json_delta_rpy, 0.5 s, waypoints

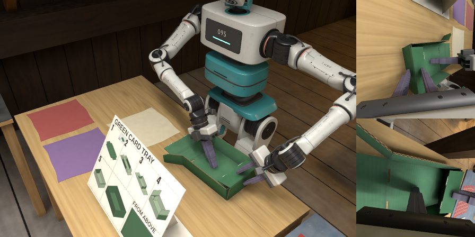R 376 233 16, -1 50 -86, -4 86 50, 0. L 369 380 63, 2 -58 -81, 4 -81 58, 36. Base. Camera 1053 871 920, -50 -64 -59, -79 62 0

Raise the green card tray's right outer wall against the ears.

{"right": {"position": {"x": -3.8, "y": -0.8, "z": -14.9}, "rotation": {"roll": -0.9, "pitch": 0.7, "yaw": 0.2}}, "left": {"position": {"x": 0.3, "y": -5.6, "z": -10.3}, "rotation": {"roll": 17.4, "pitch": 0.9, "yaw": 0.1}}, "base": {"forward": 0.1, "left": 0.0, "turn_left": 0.0}}
